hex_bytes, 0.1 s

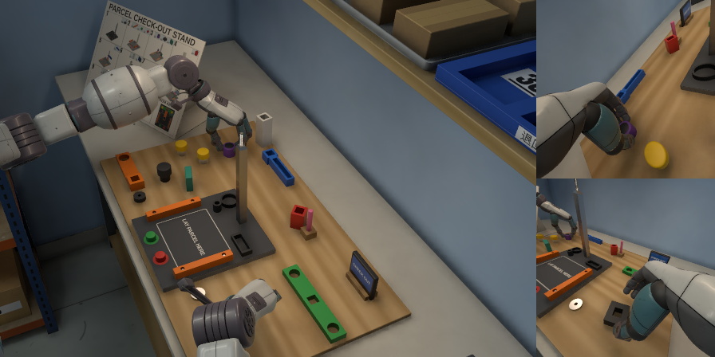R -29 984 723, -25 91 32, 75 -3 66, 67, tips 22 14 153, 29 102 154, 5 102 155. L -81 1011 1322, 4 100 0, -100 4 6, 27, tips 21 -34 153, 30 -81 155, 5 -81 155. Base. Camera 1057, 2 65 76, 100 -3 0

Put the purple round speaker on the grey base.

8008008008008008006DE8008008008008008008008008008117F57BB800800800E6A800800800800800800800800800800800800
